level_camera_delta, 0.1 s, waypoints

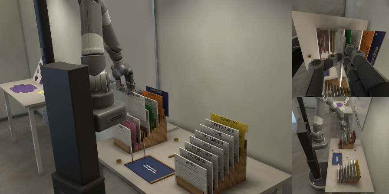R -133 531 1927, 22 96 16, 80 -27 54, 1, tips 0 -6 172, 30 14 189, 0 18 190, -30 15 189. Base. Camera 861, -2 28 96, 100 6 0

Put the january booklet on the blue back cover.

R520470470499500499499t500512493i500497499m500498499r500497499 B500500500
